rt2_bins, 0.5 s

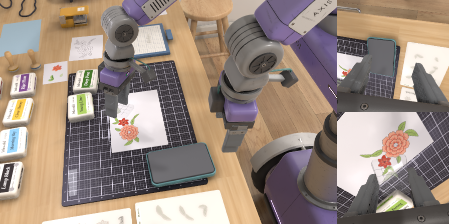R 650 -41 828, 16 5 -99, 50 86 12, 50. L 435 199 941, 7 -20 -98, 9 98 -19, 69. Camera 599 700 1487, -8 -72 -69, -99 15 -5

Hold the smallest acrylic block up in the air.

0 112 138 146 196 140 120 148 156 106 124 66 98 107 147
